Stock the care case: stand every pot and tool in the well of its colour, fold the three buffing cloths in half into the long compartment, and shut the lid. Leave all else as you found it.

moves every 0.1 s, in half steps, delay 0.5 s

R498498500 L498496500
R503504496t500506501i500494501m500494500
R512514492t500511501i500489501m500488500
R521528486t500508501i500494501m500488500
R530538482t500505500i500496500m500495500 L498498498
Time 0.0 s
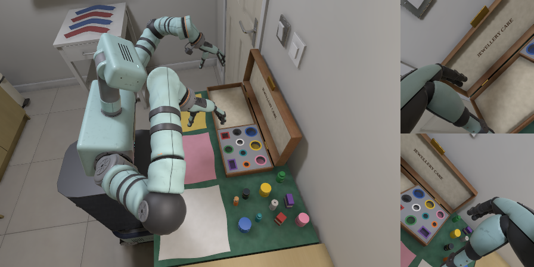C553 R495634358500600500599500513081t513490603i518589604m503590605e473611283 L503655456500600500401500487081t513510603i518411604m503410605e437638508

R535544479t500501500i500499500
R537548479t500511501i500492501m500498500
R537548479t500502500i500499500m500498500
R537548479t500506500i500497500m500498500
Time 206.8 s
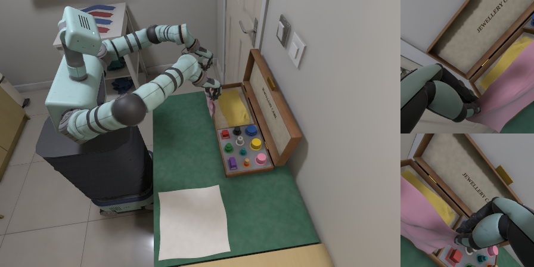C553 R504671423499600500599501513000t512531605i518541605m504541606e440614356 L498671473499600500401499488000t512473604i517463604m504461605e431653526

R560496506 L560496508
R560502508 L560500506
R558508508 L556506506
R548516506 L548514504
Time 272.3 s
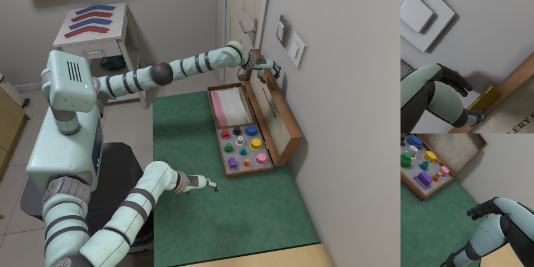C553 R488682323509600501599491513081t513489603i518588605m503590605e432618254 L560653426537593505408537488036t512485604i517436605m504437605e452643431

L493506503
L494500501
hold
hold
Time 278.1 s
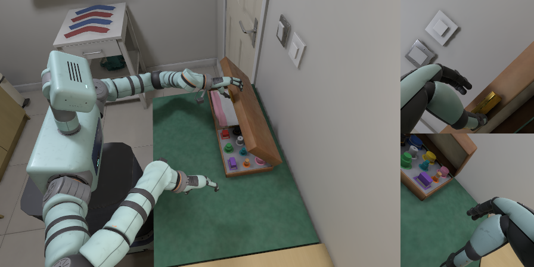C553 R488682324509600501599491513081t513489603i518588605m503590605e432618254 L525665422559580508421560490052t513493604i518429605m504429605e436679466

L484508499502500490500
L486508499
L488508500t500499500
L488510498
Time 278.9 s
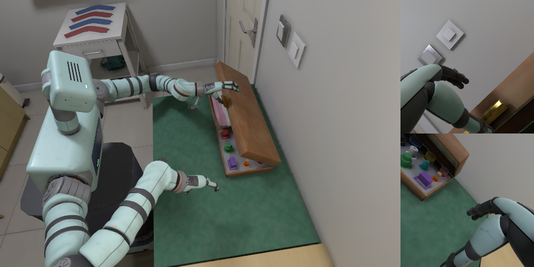C553 R488682324509600501599491513081t513489603i518588605m503590605e432618254 L519669421570571509430570491076t513506604i518417605m504417605e430685469

L486516499
L488516498
L488520498e491508504
L486520499t500499501
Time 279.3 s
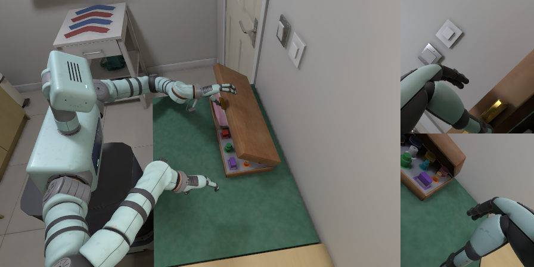C553 R488682324509600501599491513081t513489603i518588605m503590605e432618254 L517672421570571509430570491075t513505604i518417605m504417605e428688470

L486522499
L486524499
L488522500
L490520500
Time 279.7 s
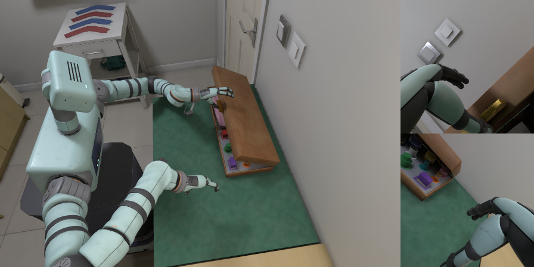C553 R488682324509600501599491513081t513489603i518588605m503590605e432618254 L514676421570571509430570491075t513505604i518417605m504417605e426691471

L492516498
L494512499t500498500
L496506499t500497500
hold
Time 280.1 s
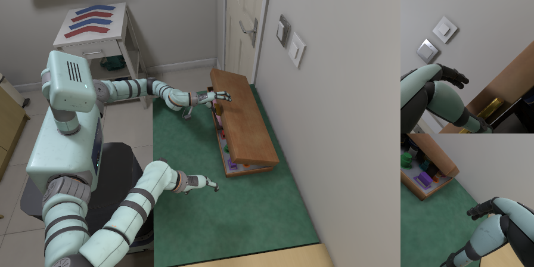C553 R488682324509600501599491513081t513489603i518588605m503590605e432618254 L512682420570571509430570491076t513505605i518417605m504417605e423693472

hold
hold
L496502501
L494508501t501499500
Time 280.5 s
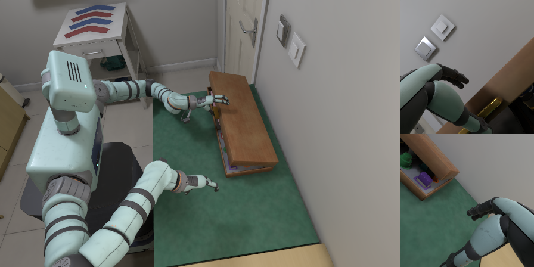C553 R488682324509600501599491513081t513489603i518588605m503590605e432618254 L510686420570571509429570491076t513505605i518417605m504417605e421696472

L494514501
L492518498e493504503
L492520498
L494522501
L494522501t500499500
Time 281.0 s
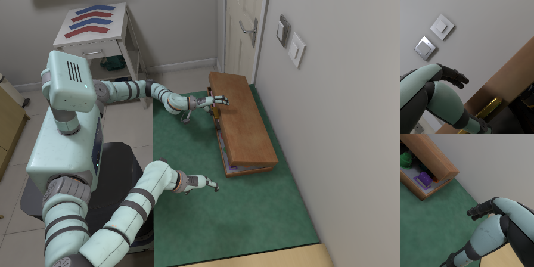C553 R488682324509600501599491513081t513489603i518588605m503590605e432618254 L510687420570571509429570491074t513504604i518417605m504417605e421696472

L494520499
L496520499t499499501
L496520499
L496518499
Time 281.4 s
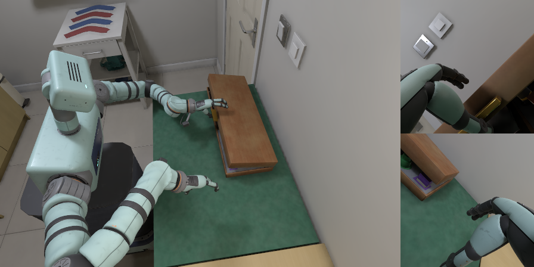C553 R488682324509600501599491513081t513489603i518588605m503590605e432618254 L509691420570571509430570491074t513504604i518417605m504417605e419698472

L498516502
L500516502t500495501
L500514500e498500500
L500510500t500494501
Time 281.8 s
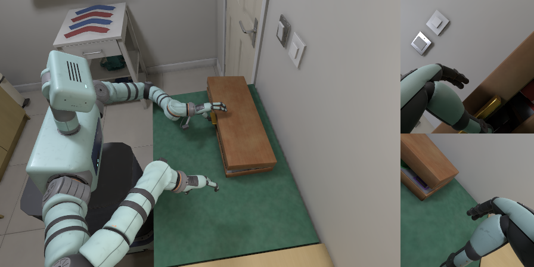C553 R488682324509600501599491513081t513489603i518588605m503590605e432618254 L508697420570571509429570491076t513505604i518417605m504417605e416700472

L502508502
L502508502t501494501
L502506500
L502504500t500494501
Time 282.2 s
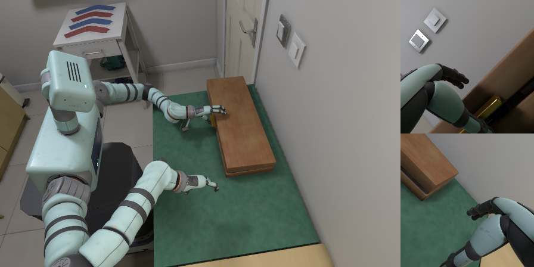C553 R488682324509600501599491513081t513489603i518588605m503590605e432618254 L507701420570571509429570491078t512507604i518417605m504417605e414702472

L500504502t500494501
L502504502
L502502500t500495501
hold
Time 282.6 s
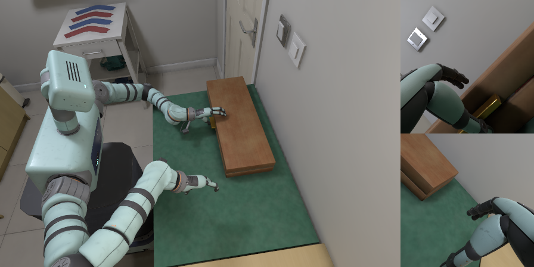C553 R488682324509600501599491513081t513489603i518588605m503590605e432618254 L507704420570571509429570491077t513506604i518417605m504417605e414703472

hold
hold
L486496499t501502500i500495499m500495500
L472492498t501505499i500494499m500494500
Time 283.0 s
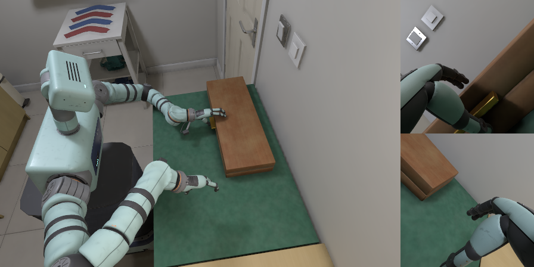C553 R488682324509600501599491513081t513489603i518588605m503590605e432618254 L507706420570571509429570491074t513504604i518417605m504417605e413703472

L460484498t500507499e486504509
L453478500499500504500t500506499e487498514
L457464509497498514500m500499500e495490513
L464450515498498520500e506480511
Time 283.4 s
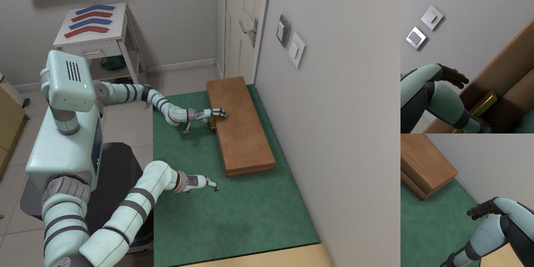C553 R488682324509600501599491513081t513489603i518588605m503590605e432618254 L507706420570571509429570491073t513502605i518417605m504417605e413703471

L468444518497500522500t500501500e512474513
L469444522497500524500e516472513
L469450530499500526500e513468517
L472454537498500528500e510460522
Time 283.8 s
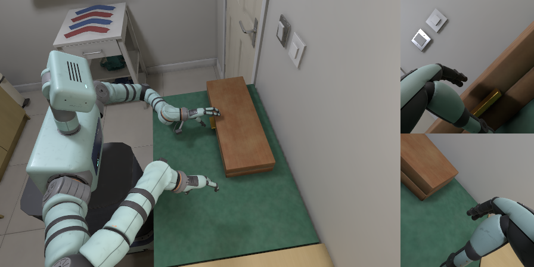C553 R488682324509600501599491513081t513489603i518588605m503590605e432618254 L498703420568573508428568491081t513509604i518411604m504411605e410704474

L473456543496500528500
L474460546496500528500
L477466540497500524500
L479470534498500520500
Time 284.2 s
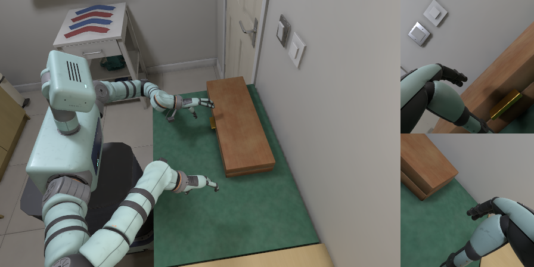C553 R488682324509600501599491513081t513489603i518588605m503590605e432618254 L491692424554584507417555489081t513511603i518411604m504411605e411699477

L484474527499500516500
L488482518500500512500
L492490509
L497494504500498502500
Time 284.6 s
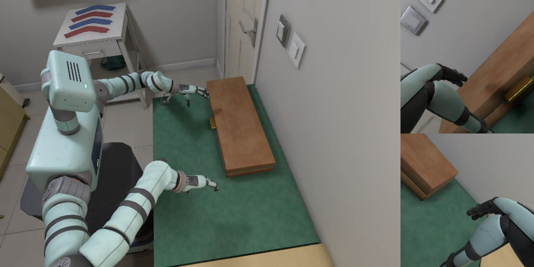C553 R488682324509600501599491513081t513489603i518588605m503590605e432618254 L485684433536593504408537488081t513511603i518411604m504411605e411689483

hold
L498496500500500500500
hold
hold
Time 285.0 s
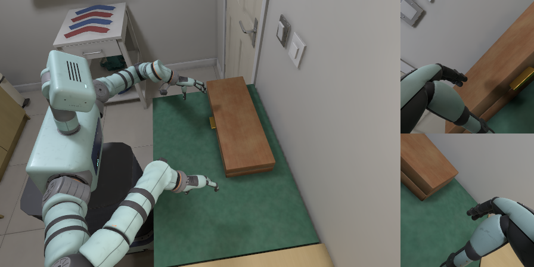C553 R488682324509600501599491513081t513489603i518588605m503590605e432618254 L481680438526596503404526488081t513511603i518411604m504411605e410681487

hold
hold
hold
hold
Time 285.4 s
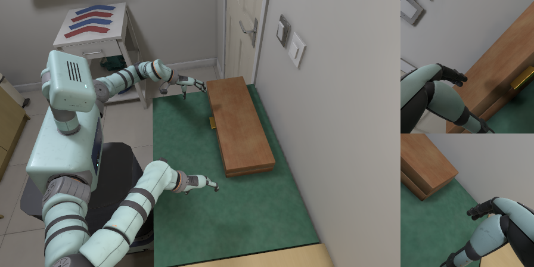C553 R488682324509600501599491513081t513489603i518588605m503590605e432618254 L481680439526597503404526488081t513511603i518411604m504411605e410680488

hold
hold
hold
hold
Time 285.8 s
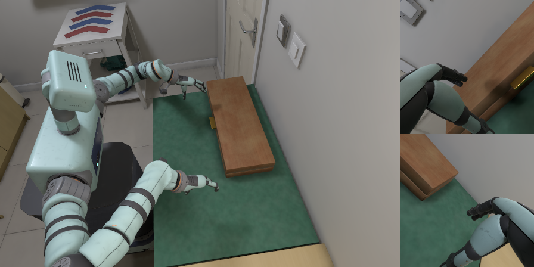C553 R488682324509600501599491513081t513489603i518588605m503590605e432618254 L481680439526597503404526488081t513511603i518411604m504411605e410680488

hold
hold
hold
hold
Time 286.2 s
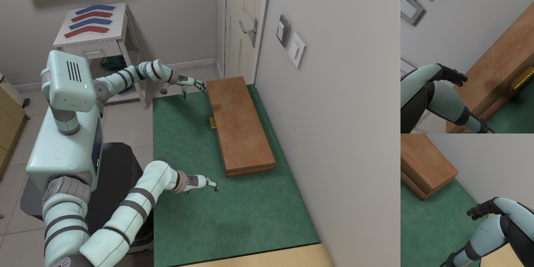C553 R488682324509600501599491513081t513489603i518588605m503590605e432618254 L481680439526597503404526488081t513511603i518411604m504411605e410680488

done
